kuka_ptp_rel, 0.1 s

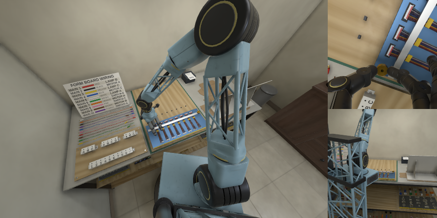R joints -15 33 37 127 -38 32 -148, 414 369 80, 1 0 -100, -65 -76 -1, 19, tips 0 -22 175, 30 99 175, 0 20 178, -30 97 176. Torso joints 488. Base. Head 7 54. Camera 13 212 828, 59 7 -81, 12 -99 0

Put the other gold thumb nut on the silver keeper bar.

PTP_REL {A1 -0.75, A2 -0.39, A3 0.29, A4 1.31, A5 -0.68, A6 -0.92, A7 -1.70}
GRIP(3.9)
SET_torso({t1 1.1})
